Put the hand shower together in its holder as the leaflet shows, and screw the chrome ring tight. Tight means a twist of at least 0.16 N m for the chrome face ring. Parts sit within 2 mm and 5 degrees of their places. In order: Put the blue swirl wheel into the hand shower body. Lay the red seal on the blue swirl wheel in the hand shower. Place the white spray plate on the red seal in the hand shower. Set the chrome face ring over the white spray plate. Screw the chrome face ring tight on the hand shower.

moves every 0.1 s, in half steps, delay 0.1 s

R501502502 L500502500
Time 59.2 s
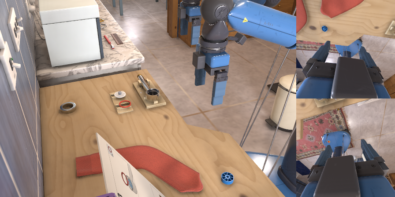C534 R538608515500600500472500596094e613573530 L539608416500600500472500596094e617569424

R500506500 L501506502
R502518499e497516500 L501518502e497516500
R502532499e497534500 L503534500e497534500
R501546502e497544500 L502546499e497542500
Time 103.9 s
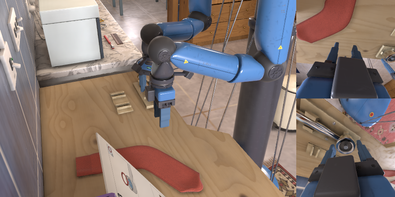C534 R502649483500600500590500456069e556599541 L508638424500600500472500596043e588599432

R504500499500416500500
R503500498500398500500
R503500498500394500500
R503500498500392500500
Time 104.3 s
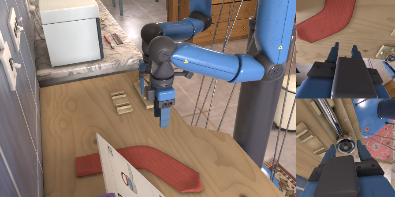C534 R502649483500600500597500525069e556599541 L508638424500600500472500596043e588599432

R503500498500394500500
R503500500500394500500
R503500500500394500500
R503502498501394502500
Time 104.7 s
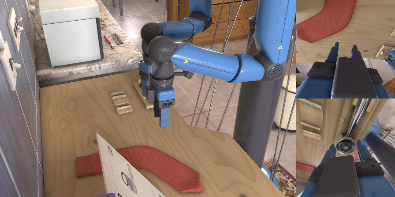C534 R502648483500600500548500588069e556599541 L508638424500600500473500596043e588599432

R502502496501394502500
R503502498502394499500
R503502498502394499500
R503502498500394500500
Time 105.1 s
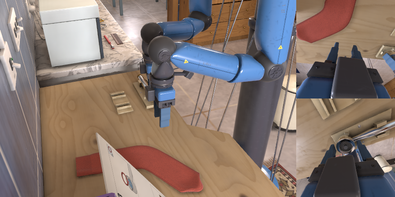C534 R502648483500600500479500598069e556599541 L508638424500600500473500596043e588599432

R502500496500396500500
R503500498500394500500
R503502498500394500500
R503502498501394502500
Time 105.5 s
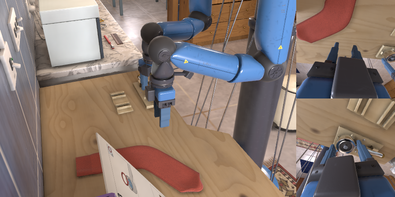C534 R502648483500600500410500544069e556599541 L508638424500600500473500596043e588599432

R502502496501394502500
R503502498500394500500
R503502498500394500500
R503502498500396500500
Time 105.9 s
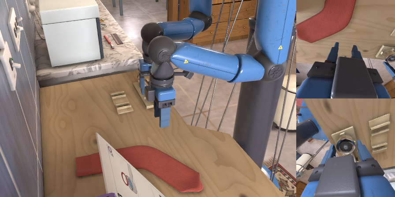C534 R502648483500600500403500475069e556599541 L508638424500600500473500596043e588599432

R502500496500394500500
R502500496500394500500
R503502498500396500500
R503502498500394500500
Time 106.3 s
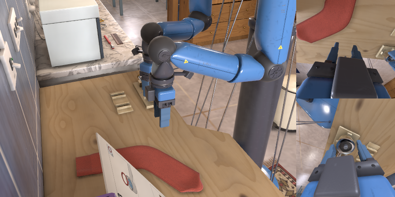C534 R502648483500600500451500413069e556599541 L508638424500600500473500596043e588599432

R503502498501394502500
R503502498501394502500
R503502498500402500500
R503502498500440500500
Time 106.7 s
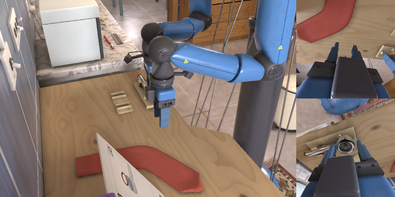C534 R502648483500600500528500404069e556599541 L508638424500600500473500596043e588599432

R503502498500478500500
hold
R502500499500502500486
R502500499500502500500
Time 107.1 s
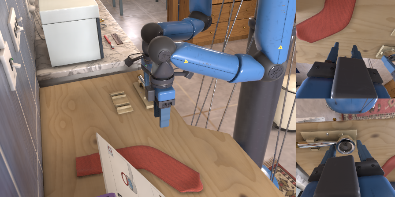C534 R502648483500600500545500411069e556599541 L508638424500600500473500596043e588599432

hold
hold
hold
R502502496
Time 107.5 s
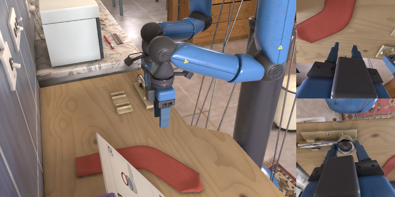C534 R502648483500600500545499411059e556599541 L508638424500600500473500596043e588599432

R502502496500508500500
R502502496500544500495
R503504498500584500500
R503504498500602500500
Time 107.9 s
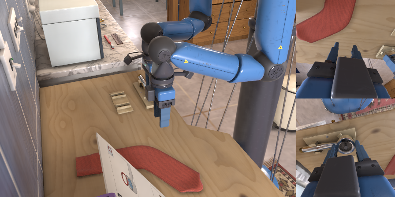C534 R502648483500600499523499403058e556599541 L508638424500600500473500596043e588599432

R503504498500606500500
R503506498500608500500
R503506498500606500500
R503506498502606499500
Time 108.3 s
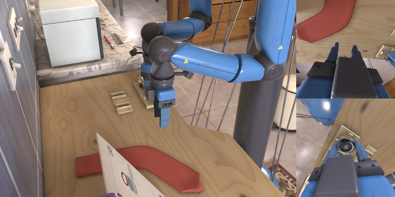C534 R502648483500600499438499422058e556599541 L508638424500600500472500596043e588599432

R503506498502606499500
R503506498500606500500
R503506498500606500500
R503506498500606500500
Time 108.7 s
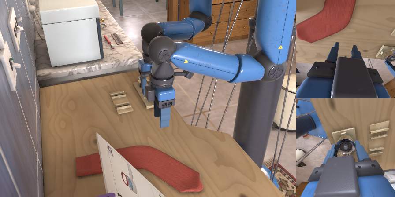C534 R502648483500600500400499491058e556599541 L508638424500600500473500596043e588599432

R503506498500606500500
R503506498500606500500
R503506498502606499500
R503506498502606499500
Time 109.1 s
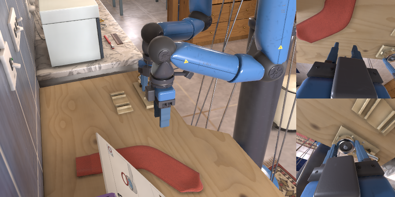C534 R502648483499600500418500558058e556599541 L508638424500600500473500596043e588599432

R503506498500606500500
R503506498500608500500
R503506498500606500500
R505506496500606500500
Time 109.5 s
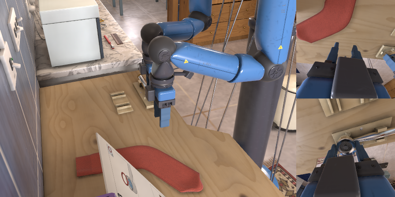C534 R502648483500600500496500600058e556599541 L508638424500600500473500596043e588599432

R505506496500606500500
R505506496500606500500
R503506498500606500500
R503506498500606500500
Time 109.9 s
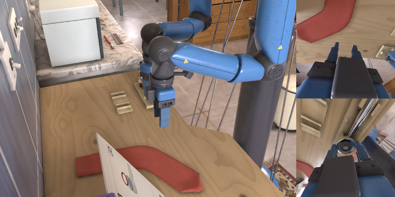C534 R502649483500600500569500572058e556599541 L508638424500600500473500596043e588599432

R503506498500606500500
R503506498500608500500
R503506498500608500500
R503506498500606500500
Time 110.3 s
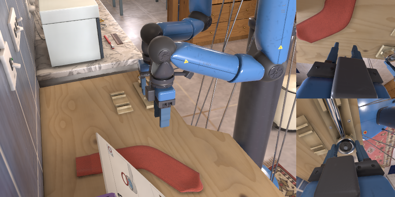C534 R502649483500600500600500510058e556599541 L508638424500600500472500596043e588599432

R503506498500598500500
R503506498500562500500
hold
hold
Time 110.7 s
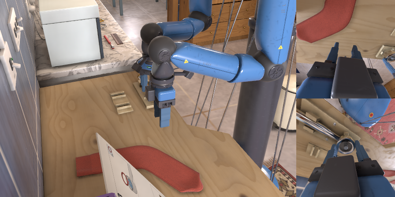C534 R502649483500600500589500454058e556599541 L508638424500600500472500596043e588599432

hold
R503506498500500500514
R503506498500500500510
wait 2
R503500498500474500500
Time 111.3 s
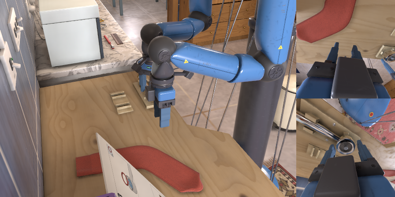C534 R502649483501600500588499453069e556599541 L508638424500600500472500596043e588599432

R503500498500432500500
R503500498501404502500
R502500496501396502500
R502500496500394500500
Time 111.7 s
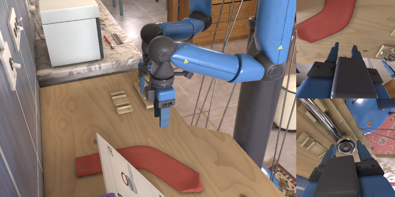C534 R502649483500600500600500495068e556599541 L508638424500600500472500596043e588599432

R503500498500394500500
R503500498500394500500
R503502498500394500500
R503502498500394500500
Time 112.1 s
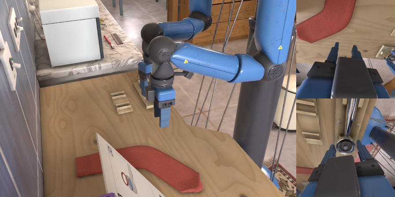C534 R502649483500600500572500569068e556599541 L508638424500600500473500596043e588599432

R503502498500394500500
R502502496500394500500
R502502496501394502500
R503502498501394502500
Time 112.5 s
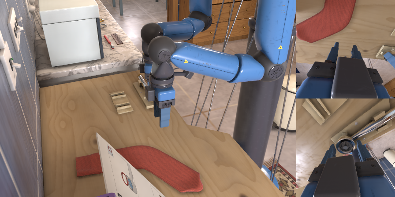C534 R502649483500600500500500600068e556599541 L508638424500600500472500596043e588599432

R503502498502394499500
R502500499502394499500
R502500499500394500500
R503502498500394500500
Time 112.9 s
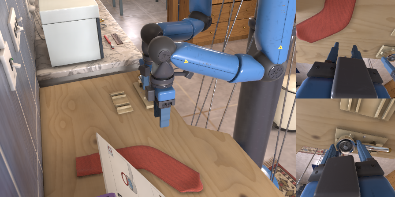C534 R502649483500600500421500561068e556599541 L508638424500600500473500596043e588599432

R503502498500394500500
R503502498501396502500
R503502498501394502500
R502502496500394500500
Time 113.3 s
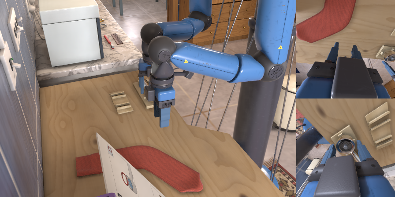C534 R502649483500600500400500496068e556599541 L508638424500600500473500596043e588599432

R502502496500394500500
R503500498500394500500
R503500498500394500500
R503502498500394500500
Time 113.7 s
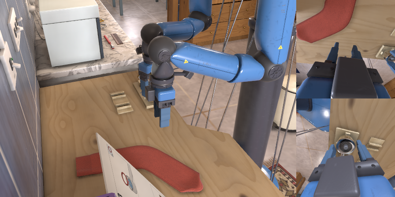C534 R502649483500600500434500425068e556599541 L508638424500600500473500596043e588599432

R503502498500394500500
R503502498500396500500
R503502498500394500500
R502502496500418500500
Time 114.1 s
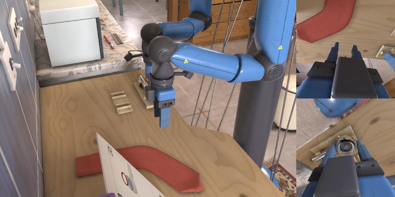C534 R502649483500600500509500400068e556599541 L508638424500600500473500596043e588599432

R502500496500462500500
hold
R503502498
R503502498500500500487
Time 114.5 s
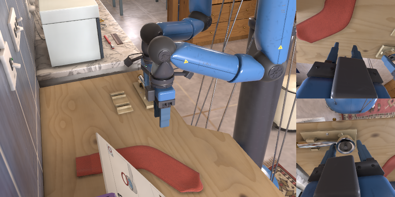C534 R502649483501600500544499410068e556599541 L508638424500600500473500596043e588599432

hold
R503502498
hold
hold
hold
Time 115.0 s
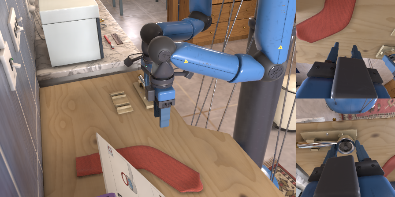C534 R502649483501600500544499410059e556599541 L508638424500600500473500596043e588599432

R503502498501524502500
R503502498501566502495
R503504498500596500500
R503504498500606500500
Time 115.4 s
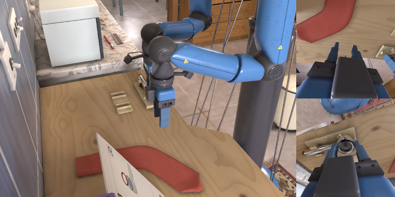C534 R502649483500600499503499400059e556599541 L508638424500600500473500596043e588599432

R503504498502606499500
R503506498502604499500
R503506498500606500500
R503506498500606500500
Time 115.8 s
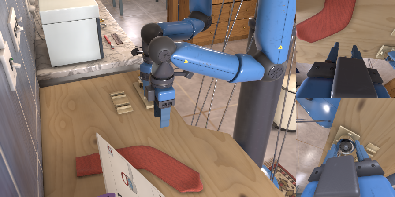C534 R502649483500600499430499429059e556599541 L508638424500600500473500596043e588599432

R503506498502606499500
R503506498502606499500
R503506498502606499500
R503506498500608500500
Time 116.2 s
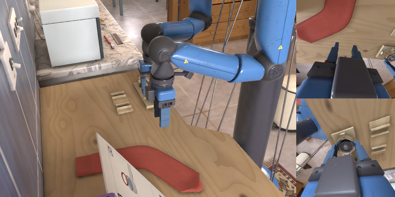C534 R502649483500600500400500491059e556599541 L508638424500600500473500596043e588599432

R503506498500606500500
R503506498502606499500
R503506498502606499500
R503506498500606500500
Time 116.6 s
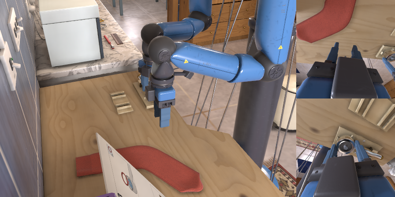C534 R502649483500600500432500573059e556599541 L508638424500600500473500596043e588599432

R503506498500606500500
R503506498500606500500
R503506498500608500500
R503506498500606500500
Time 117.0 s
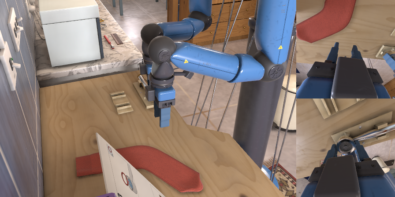C534 R502649483500600500506500600059e556599541 L508638424500600500473500596043e588599432

R503506498500606500500
R503506498500606500500
R503506498500606500500
R503506498500606500500
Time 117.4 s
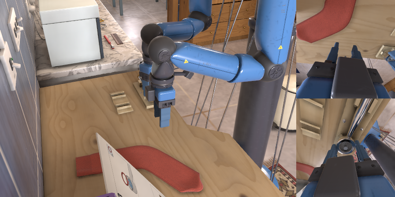C534 R502649483500600500569500572059e556599541 L508638424500600500473500596043e588599432

R503506498500606500500
R503506498500606500500
R503506498500606500500
R503506498500606500500
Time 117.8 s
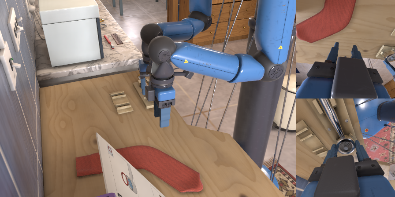C534 R502649483500600500599500490059e556599541 L508638424500600500473500596043e588599432

R503504498500582500500
R503504498500540500500
hold
hold
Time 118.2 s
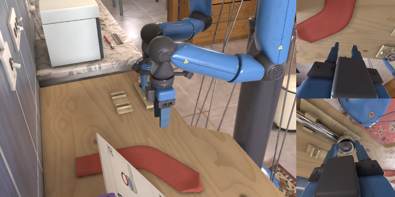C534 R502649483500600500588500453059e556599541 L508638424500600500472500596043e588599432

R503504498500498500514
R503504498500498500510
hold
hold
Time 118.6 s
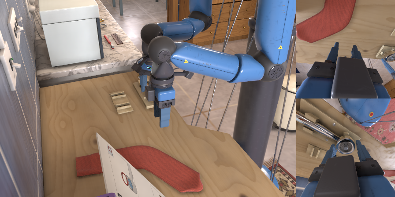C534 R502649483500600499589499454072e556599541 L508638424500600500473500596043e588599432

R502502496500492500500
R502502496500456500500
R503500498501416502500
R503498498501398502500
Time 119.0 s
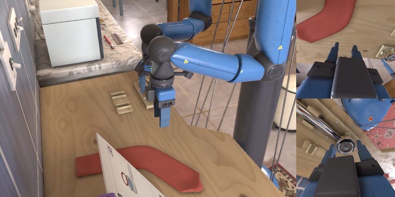C534 R502649483500600500599500485069e556599541 L508638424500600500473500596043e588599432

R503500498500394500500
R503500498500394500500
R503500498500394500500
R502502496500394500500
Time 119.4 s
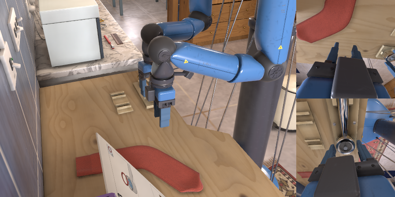C534 R502649483500600500585500553069e556599541 L508638424500600500473500596043e588599432

R502502496500394500500
R503502498501394502500
R503502498501394502500
R503502498502394499500
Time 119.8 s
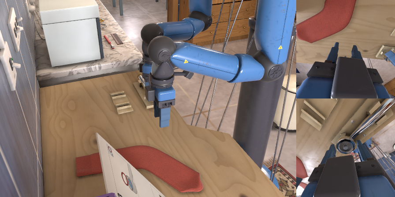C534 R502649483500600500520500598069e556599541 L508638424500600500473500596043e588599432

R502500499502394499500
R502500499500394500500
R503502498500394500500
R503502498500394500500
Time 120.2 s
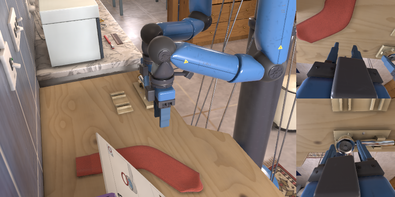C534 R502649483500600500435500576069e556599541 L508638424500600500473500596043e588599432

R502502496500394500500
R502502496501394502500
R503502498501394502500
R503502498500394500500
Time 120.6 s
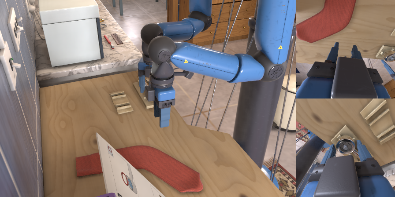C534 R502649483500600500400500506069e556599541 L508638424500600500473500596043e588599432

R503502498500394500500
R503500498500396500500
R503500498500394500500
R502502496500394500500
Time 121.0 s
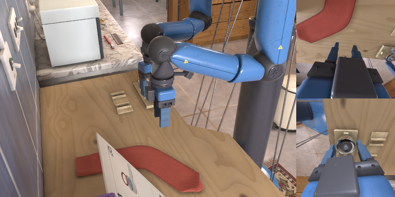C534 R502649483500600500420500440069e556599541 L508638424500600500473500596043e588599432

R503502498500394500500
R503502498500394500500
R503502498501394502500
R503502498501394502500
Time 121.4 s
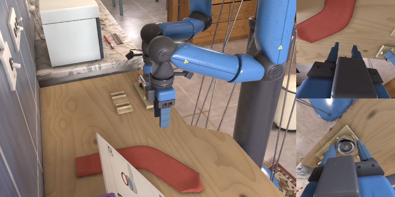C534 R502649483500600500489500401069e556599541 L508638424500600500473500596043e588599432

R503500498500402500500
R503500498500440500500
R502502496500480500500
hold
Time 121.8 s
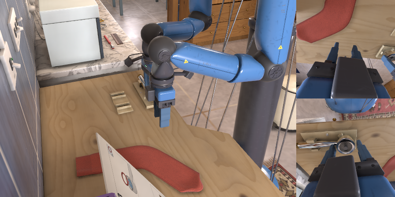C534 R502649483500600500545500411069e556599541 L508638424500600500473500596043e588599432

R503502498500500500483
hold
hold
hold
hold
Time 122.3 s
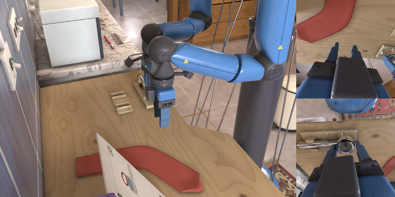C534 R502649483500600500545500411059e556599541 L508638424500600500473500596043e588599432

hold
R502502496500508500500
R502502496500546500490
R502502496500584500500
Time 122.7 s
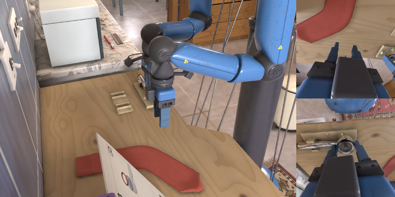C534 R502649483500600500531500405058e556599541 L508638424500600500473500596043e588599432

R503504498500602500500
R503504498500606500500
R503504498500606500500
R503506498500606500500
